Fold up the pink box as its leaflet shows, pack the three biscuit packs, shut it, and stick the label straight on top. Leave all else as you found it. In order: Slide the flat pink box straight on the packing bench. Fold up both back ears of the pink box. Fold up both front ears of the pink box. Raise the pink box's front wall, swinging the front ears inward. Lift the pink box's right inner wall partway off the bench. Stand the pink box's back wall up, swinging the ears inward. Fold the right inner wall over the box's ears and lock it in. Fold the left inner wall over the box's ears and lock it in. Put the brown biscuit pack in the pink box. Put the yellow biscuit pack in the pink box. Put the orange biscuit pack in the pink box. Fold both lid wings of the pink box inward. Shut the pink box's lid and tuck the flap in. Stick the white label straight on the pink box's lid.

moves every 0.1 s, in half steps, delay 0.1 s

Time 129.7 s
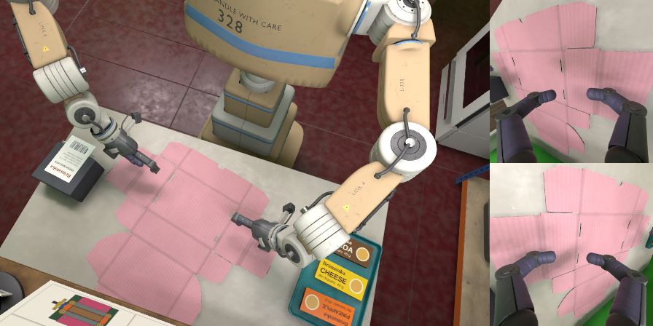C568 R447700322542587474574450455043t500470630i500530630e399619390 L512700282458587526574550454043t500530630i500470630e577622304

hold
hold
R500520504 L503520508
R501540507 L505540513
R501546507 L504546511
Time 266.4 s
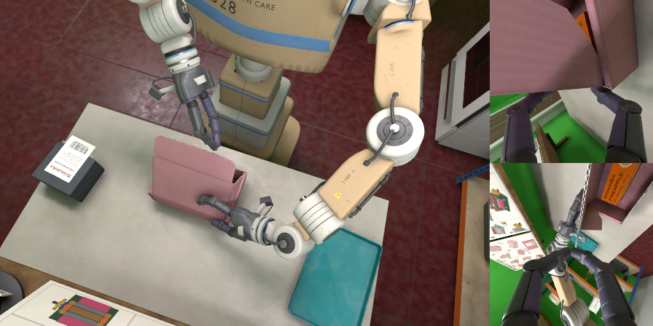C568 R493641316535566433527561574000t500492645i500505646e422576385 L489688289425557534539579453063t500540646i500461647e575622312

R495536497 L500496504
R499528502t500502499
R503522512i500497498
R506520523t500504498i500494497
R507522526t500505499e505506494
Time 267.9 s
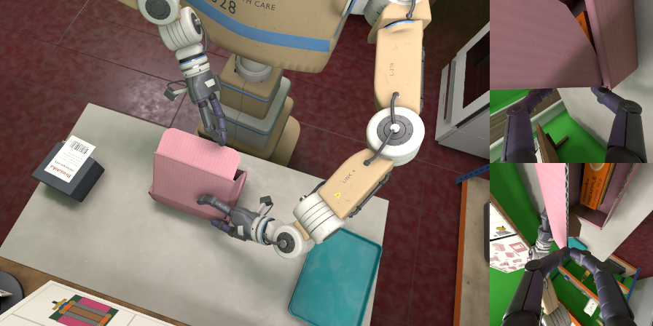C568 R497657326534565432527562574000t500491647i500503646e425583380 L489688289425557534539579453063t500540646i500461647e575622312

R510524525
R508526524t500505498i500496498
R507528521t500504498
R504530515
R502536510e503530488 L500498504498500499500t500501500i500499500
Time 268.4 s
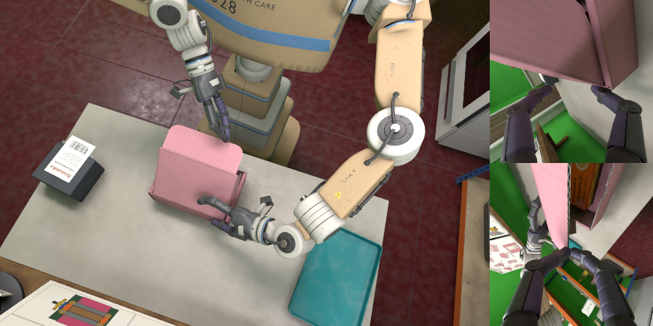C568 R499664331535565433527562574000t500492646i500505647e427587377 L489687289425557534539579453063t500540646i500461647e575622312

R500540504i500496498 L500498504496502500500
R501544503501502498500t500502499 L502498505491506500500
R499540497504508493500t500504498i500493497 L503498508489508499500
R498536495508516484500 L502498510489510499500
R497530492511522478500i500491496 L502498510489508499500
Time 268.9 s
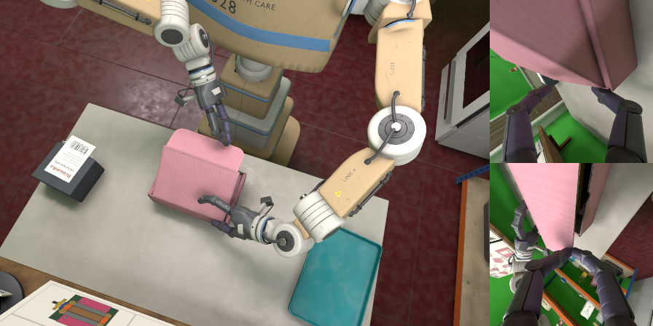C568 R499674332535566433530560574000t500494645i500505647e427597374 L489688290426559534537577447064t500541646i500460647e575621311

R497524492512526475500t500505498i500490495 L502500510488508501500
R498516490513526473500t500506498i500488494 L503500508488508501500
R498514490513526473500t500507498i500486494 L503500508487508498500
R498510490513526473500t500508497i500484493 L500500509487508498500
R498510490513528473500t500509497i500483492 L502498510489508499500
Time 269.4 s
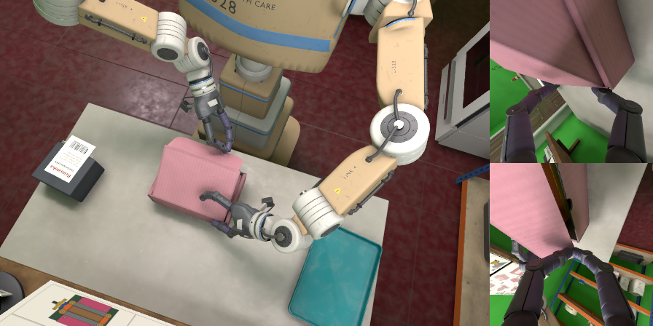C568 R499681330534566433556543571000t500495645i500506647e424607375 L490688291429562533532570437064t500541646i500460647e576618311

R499510488514528471500t500509496i500481491 L503498508489506499500
R498508486511526472500t500510496i500480490e490522506 L503500508487506498500t500499501
R496506485511526472500t500507496i500484492e490518506 L502500510487506498500
R496506485513526473500t500500499i500494497e490522506 L500500509489506499500
R497504483513526473500e488528507 L500500509489506499500t500499500
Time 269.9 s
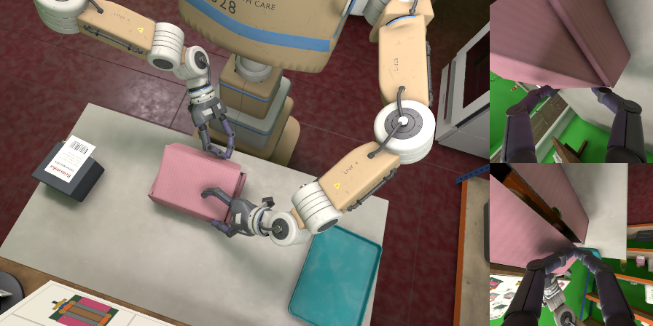C568 R498684327534565433579518558000t500496645i500507647e421613376 L490689292431566530529562427064t500541646i500460647e577615311

R496504485512524475500t500500499i500494497e492524507 L500500509489506499500
R496502489508516484500e493518505 L501500507492504498500
Rt500499500i500494497e496508503
Rt500507496i500483491
Rt500514492i500473483
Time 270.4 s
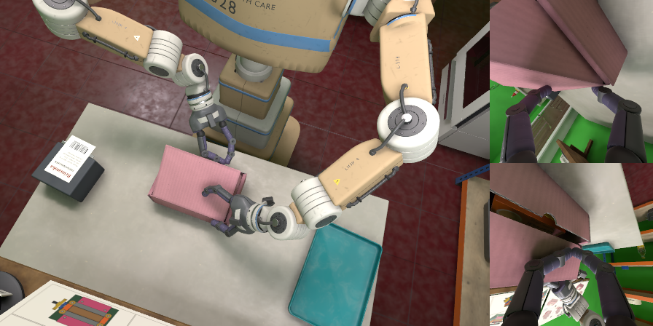C568 R498685324535566433589499545000t500495644i500507647e420618377 L490689292433569527526557422065t500541647i500460647e577613311

Rt500513492i500474484 Lt500498499
R501500503500504496500t500506496i500483490 L503502508494504499500
R505502504503510490500t500493500i500500497 L502502510487506498500i500499500
R506502505506512487500t500485502i500512501 L503504512486506497500
R506502505507514486500t500485503i500514502 L504506511483506498500
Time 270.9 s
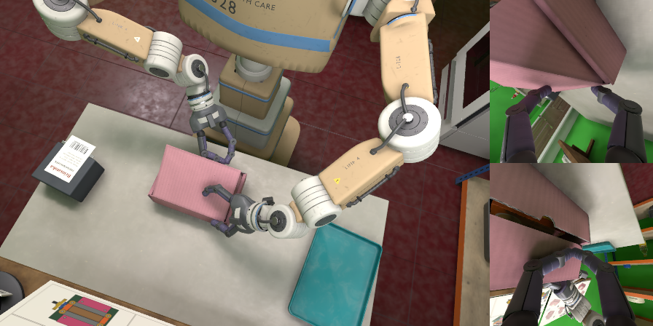C568 R498686324534565433591496542000t500495642i500506645e420619377 L490689293433570526525554419063t500540646i500460646e577612311

R507500504507514486500t500487504i500511502 L504508511483506498500
R505498503506514487500t500490504i500504501 L504508511486506497500t500501500
R502494501504510491500t500493504 L504506511490504497500i500499501
Ri500499500 L505506509
Rt500496503i500498500
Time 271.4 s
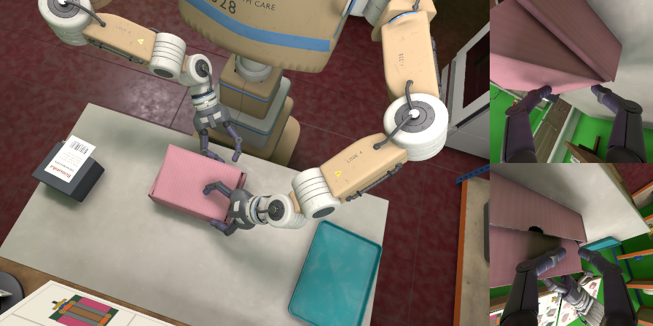C568 R500687325534566433593482531018t500483645i500519647e421623377 L490690293434573520523544413063t500540646i500460646e578610310

Rt500497503
Li500498501
Rt500498502i500499500
Rt500498501
R501494503 L505508509493504496500
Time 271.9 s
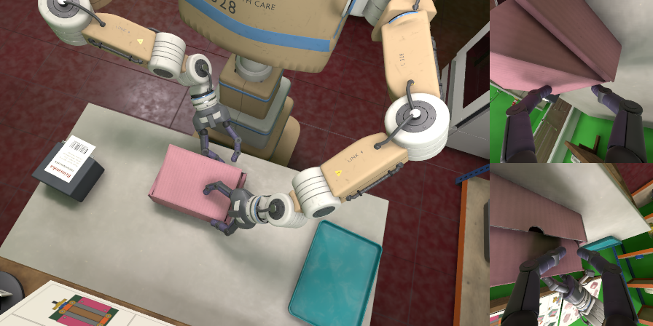C568 R500687325534566433594482530016t500484648i500517647e421623377 L490690293434573519523544413064t500541646i500460647e579610310

R503494508t500499500i500499499 L504510511482504496500
R505494513 L505512513473506496500
R506494516t500498500 L504514515471506495500
R505496512t500497500 L503516512471504495500
R503496508t500497500 L502514510469504496500i500498500
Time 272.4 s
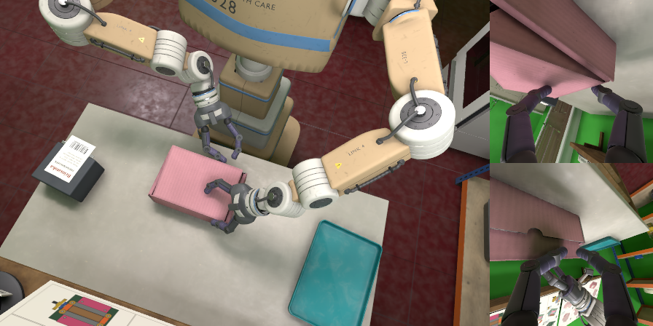C568 R500687327534566433594482530013t500485647i500515646e421623377 L491691294436576510521530407064t500541646i500460647e580608310

Rt500500499 L503508508474502498500i500498500e506506501
Rt500501499 Le505514498
hold
Rt500501500
hold
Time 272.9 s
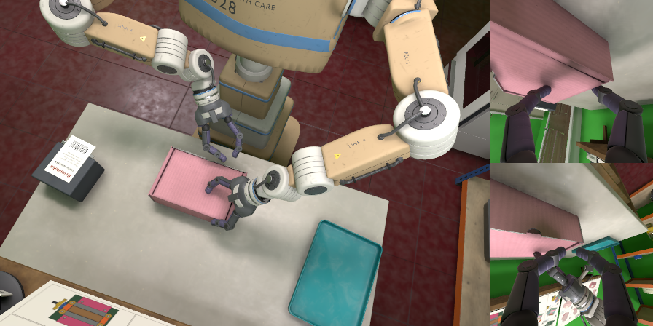C568 R501687328534566433594482530015t500484646i500515646e421623377 L491693295437577498520515403065t500541646i500459647e581608310

R497494501493492505500t500490500i500510500e492490503 L501496503
R489490499479476516500t500490500 L500480500i500499500
R479486497467462526500 L502462496t500489500i500511500
R477484498464456529500 L509452495t500500501i500512500
R476482495461454530500 L525450490t500502500i500512500
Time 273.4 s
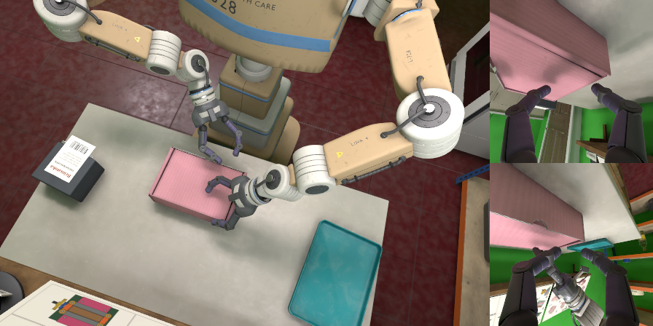C568 R499685327538561430589496545032t500475646i500524646e417622379 L491690295437578498520514403062t500538646i500460647e582606310

R478482496461456530500 L547456485i500512500
R478482494461456530500 L541462493496502503500i500512500
R478482494461454530500 L503466512492506507500i500513500
R476484495462456528500e467500531 L460468532488508512500t500499500e487490500
R471484495461456530500e466500533 L435466546483512516500t500489499i500511496
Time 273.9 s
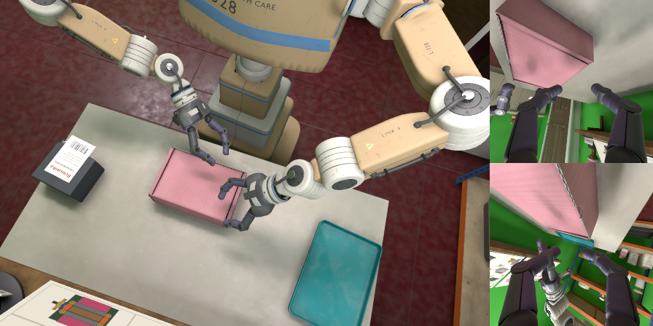C568 R493681325552549430560537570034t500474646i500525646e407620386 L498679293435576497518512402044t500540646i500480647e591600311

R462486499459460529500e465510539 L432466547481512515500t500497500i500504499
R447486503455464529500e456516554 L444468542484510514500t500488500i500503500
R427492509450472525500e451532572 L462476528490506511500t500489501i500500502
R404496513446482520500e452538584 L481486515t500488500
R395502520446488514500e460540587 Lt500488500
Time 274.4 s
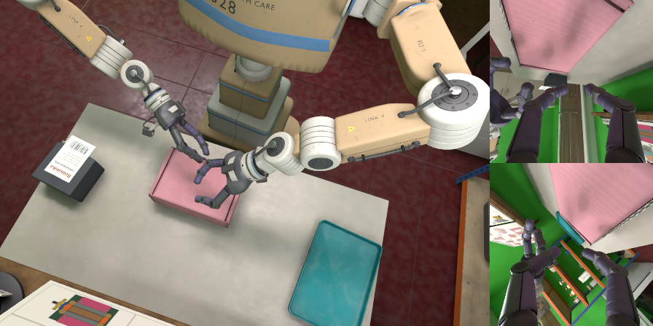C568 R481678325564537432523575562034t500474646i500525646e396623399 L483672303426567494509500400023t500527646i500487646e585598311

R391504522449492513500e469542585 Lt500494499i500505498
R392506525456498512500e477530575 Lt500490496i500517492
R395510529465504512500 Lt500496500i500499500
R397514534472508511500 Li500495502
R400518540482512509500 Lt500500502
